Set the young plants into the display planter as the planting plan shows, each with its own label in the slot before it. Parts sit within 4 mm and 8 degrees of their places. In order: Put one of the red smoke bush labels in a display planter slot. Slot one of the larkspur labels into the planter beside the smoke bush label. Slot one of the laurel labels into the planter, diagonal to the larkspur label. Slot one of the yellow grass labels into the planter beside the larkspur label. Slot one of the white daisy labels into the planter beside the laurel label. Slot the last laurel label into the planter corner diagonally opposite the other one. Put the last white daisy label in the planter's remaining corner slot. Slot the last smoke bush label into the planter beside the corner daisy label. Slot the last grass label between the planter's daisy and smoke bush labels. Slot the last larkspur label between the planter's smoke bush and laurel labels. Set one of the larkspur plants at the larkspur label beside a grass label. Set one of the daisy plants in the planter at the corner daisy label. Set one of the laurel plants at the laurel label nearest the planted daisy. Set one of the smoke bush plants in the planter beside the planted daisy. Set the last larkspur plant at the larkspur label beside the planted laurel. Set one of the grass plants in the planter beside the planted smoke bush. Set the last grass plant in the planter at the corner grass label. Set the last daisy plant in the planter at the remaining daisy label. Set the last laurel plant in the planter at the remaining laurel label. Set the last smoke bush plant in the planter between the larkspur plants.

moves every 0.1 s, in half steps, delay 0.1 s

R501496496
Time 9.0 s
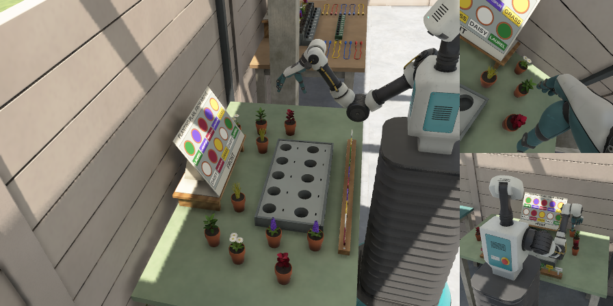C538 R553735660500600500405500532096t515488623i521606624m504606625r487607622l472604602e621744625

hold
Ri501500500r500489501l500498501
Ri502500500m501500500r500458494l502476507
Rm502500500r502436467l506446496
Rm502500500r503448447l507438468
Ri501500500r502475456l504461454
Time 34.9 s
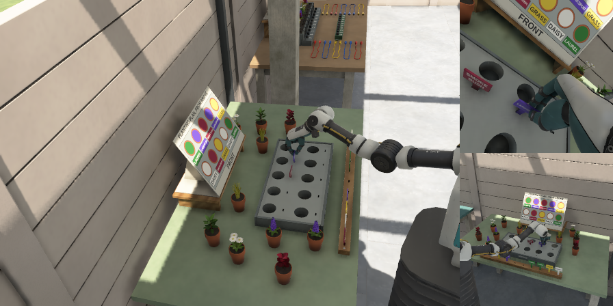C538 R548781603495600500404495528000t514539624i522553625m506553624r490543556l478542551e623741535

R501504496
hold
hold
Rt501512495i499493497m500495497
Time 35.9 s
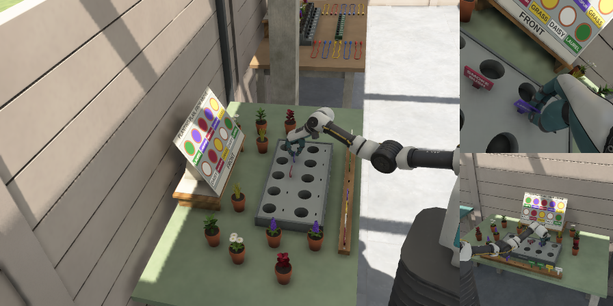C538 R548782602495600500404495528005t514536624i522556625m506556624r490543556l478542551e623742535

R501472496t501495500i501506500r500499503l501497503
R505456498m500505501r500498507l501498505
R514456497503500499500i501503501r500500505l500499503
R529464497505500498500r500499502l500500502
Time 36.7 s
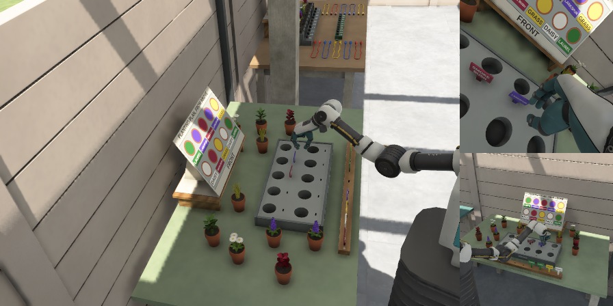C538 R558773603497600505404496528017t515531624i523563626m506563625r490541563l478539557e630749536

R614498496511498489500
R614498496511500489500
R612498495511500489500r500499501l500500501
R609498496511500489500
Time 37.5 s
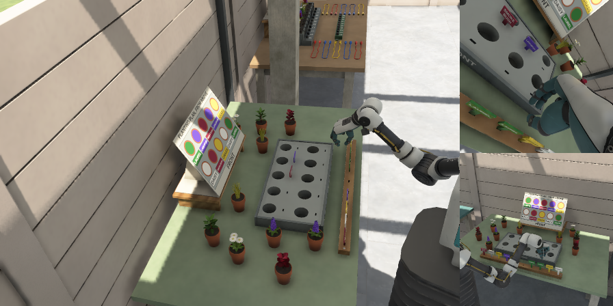C538 R602773603509597521404504527017t515531624i523563626m506563625r490540566l479539559e669766540

R521496496
R506496496501500498500
hold
hold
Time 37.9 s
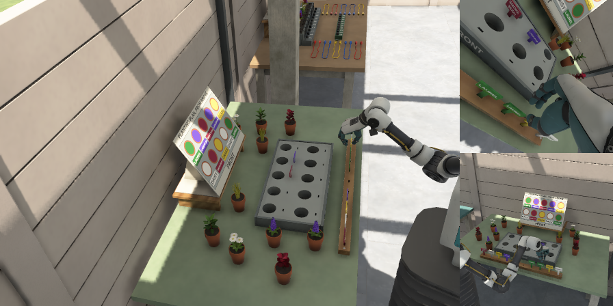C538 R608773603512597523404505527017t515531624i523563626m506563625r490540566l479539559e677765542

R501498498
hold
R501502498
R501516498
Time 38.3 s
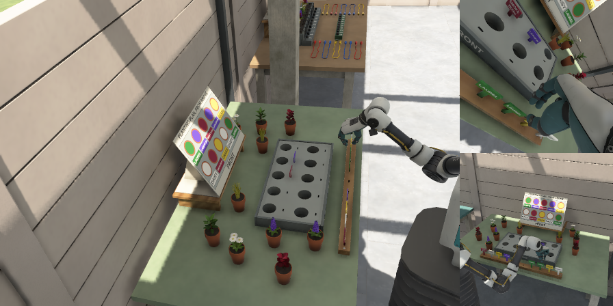C538 R608773603512597522404506527017t515531624i523563626m506563625r490540566l479539559e677765542

R501530498
R503536499
R503532499t500504501i500494500m500495500
R501526498
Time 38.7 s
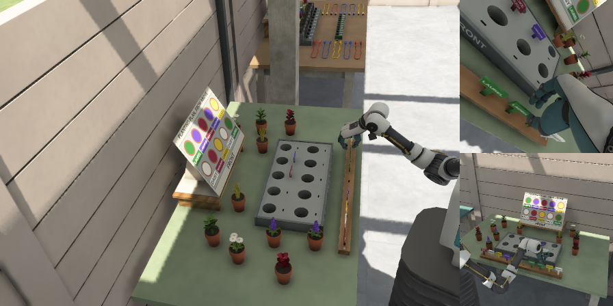C538 R608780603512597522404506527017t515531624i523563626m506563625r490540566l479539559e678767540

R501516498t500504500i500493499m500495500
R501506498t500506500i500493500m500495500
Rt500506500i500494500m500495500
Rt500505500i500495500m500494500
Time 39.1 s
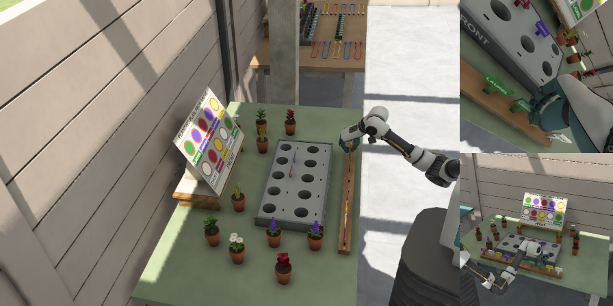C538 R609783603512597522404506527004t515536625i524554626m506556626r490540566l479539559e678768538

Rt500503498m500499499
Rt501511495i498493497m499496497r500500498l500500499
R499484497t502520492i497490495m499493495r500500497l501500497
R499464497t503523491i497489495m499492495
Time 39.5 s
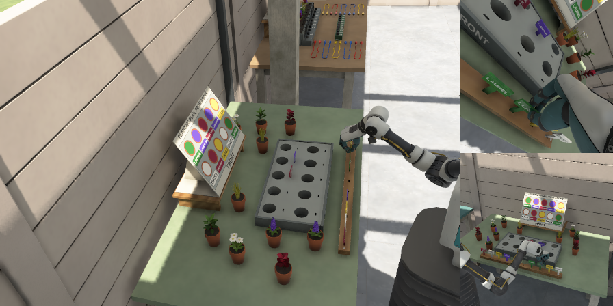C538 R609783603512597522404506527000t515538624i524552626m506553625r490540565l478539559e679768538

R496452500r500500497l501501497
R488454504t503520492r500500497l501501497
R467458517501500503500m500491496
R445460530r500500497l500500498
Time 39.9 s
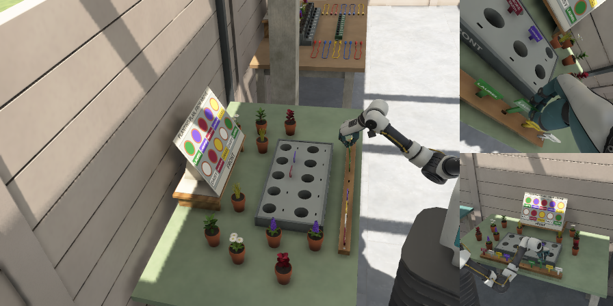C538 R607775604512597523404505527000t515539624i524552626m506554624r490540561l479540555e676766541

R428462540503500503500
R420466544503500503500r500501497l500500498
R426472539503502503500
R437482533503502503500
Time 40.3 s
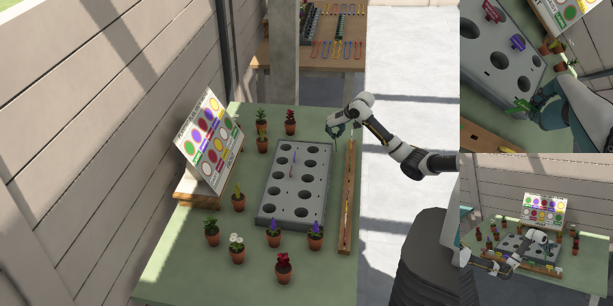C538 R592769613509597523404503527000t515539624i524552626m507554625r490541558l479540553e656760542

R459496522503500503500r499501498l500501499
R478510511
R492512503
Rr500502499l500501499
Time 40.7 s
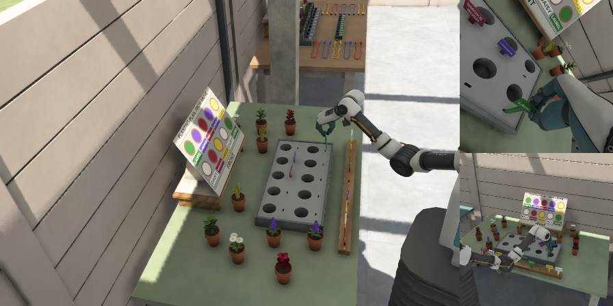C538 R584769617508597524404501528000t515539624i524552626m507554625r490542556l478541552e645754542

R499498497502500501500
R501496496
hold
hold
R501498498501502503500
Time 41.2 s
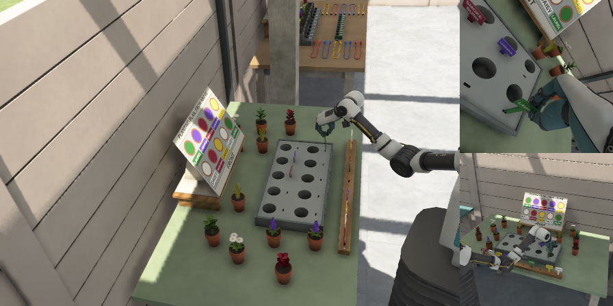C538 R584770617508597525404501528000t515539624i524552626m507554625r490543556l478542551e645755542

R504500501502504505500
R505500504503506510500
R506500507504508512500
R506502507504508510500
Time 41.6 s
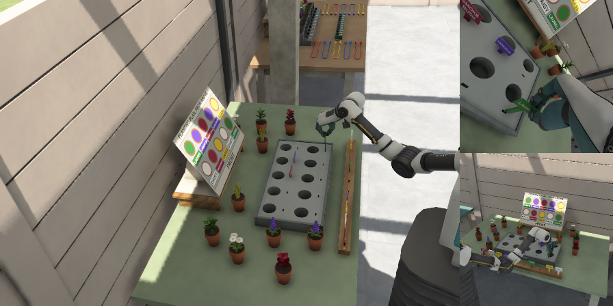C538 R584770618505597525405497530000t515539624i524552626m507554625r490543556l478542551e647756542

R504506501
R501506498
R500508496
R500508496
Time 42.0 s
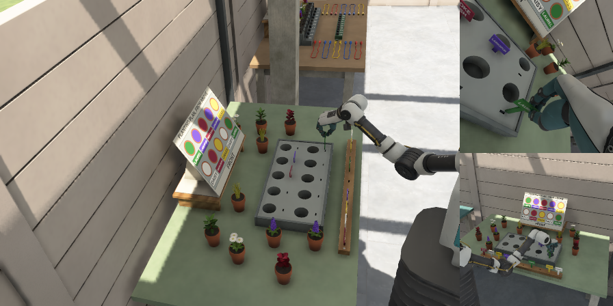C538 R585772619501596527406492533000t515539624i524552626m507554625r490543556l478542551e650758541

R499508497
R501510498
R501496496
Rt504520492i497489495m498491495
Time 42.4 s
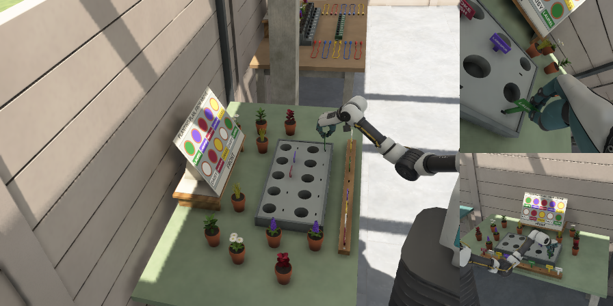C538 R585773620501596528406492533000t515539624i524552626m507554625r490543556l478542551e650759541

hold
hold
hold
hold
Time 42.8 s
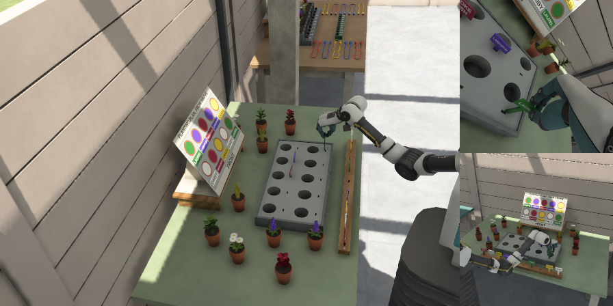C538 R585773619502596527406492533000t515539624i524552625m506554625r490543556l478542551e650759541

R501494496
R501494492502500501500
R503492486504500500500
R502490484506500500500
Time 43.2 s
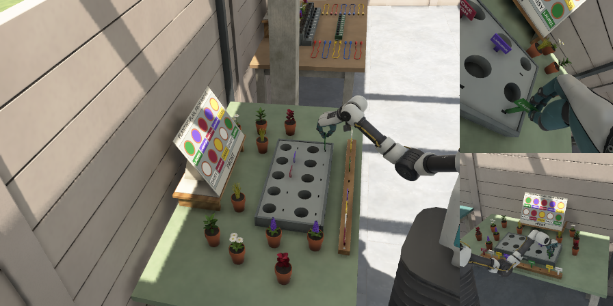C538 R585773619501596527406492533000t515539624i524552625m506554625r490543556l478542551e650759541

R503494488
R500502494
R501506498
R501508498
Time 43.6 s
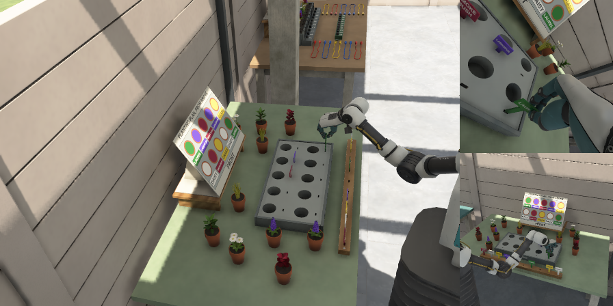C538 R585773617501595530406491533000t515539624i524552625m506554625r490543556l478542551e651761540

R501508498
R500508496
R500508496
R501508496
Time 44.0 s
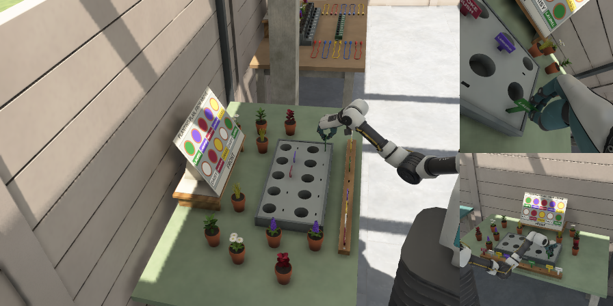C538 R585775617501596530406491533000t515539624i524552625m506554625r490543556l478542551e652762539

R501506498
R501506498
R499506497
R501508496
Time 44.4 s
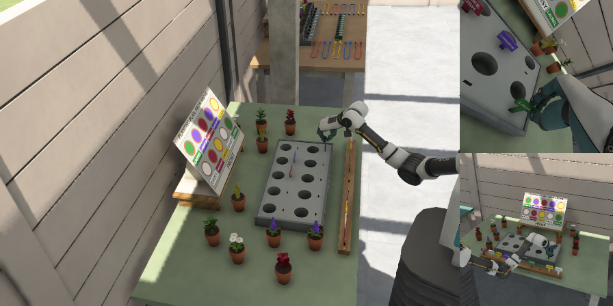C538 R585777617501595530406491533000t515539624i524552625m506554625r490543556l478542551e652763539

R501508496
R501508498
R501508498
R501508498
